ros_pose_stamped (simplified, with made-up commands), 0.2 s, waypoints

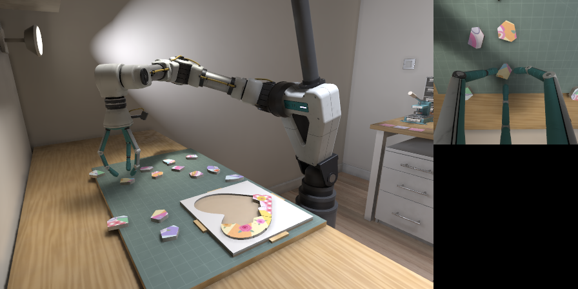R 707 -133 858, -1 0 -100, 41 91 0, 43, tips 0 -28 199, 24 14 199, -25 14 199. Base. Camera 770 706 1169, -40 -87 -28, -90 43 -3
pose: {position: {x: 0.7074, y: -0.1333, z: 0.8576}, orientation: {x: -0.207, y: -0.978, z: -0.001, w: 0.004}}
gripper: {position: 0.0433}
thumb: {thumb_x: 0.0000, thumb_y: -0.0278, thumb_z: 0.1993}
index: {index_x: 0.0241, index_y: 0.0140, index_z: 0.1992}
middle: {middle_x: -0.0247, middle_y: 0.0141, middle_z: 0.1995}
base: {forward: 0.0000, left: 0.0000, turn_left: 0.000}

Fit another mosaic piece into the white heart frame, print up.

pose: {position: {x: 0.7089, y: -0.1346, z: 0.8572}, orientation: {x: -0.209, y: -0.978, z: 0.001, w: 0.001}}
gripper: {position: 0.0427}
index: {index_x: 0.0242, index_y: 0.0139, index_z: 0.1992}
middle: {middle_x: -0.0243, middle_y: 0.0138, middle_z: 0.1988}
base: {forward: 0.0001, left: 0.0000, turn_left: 0.000}
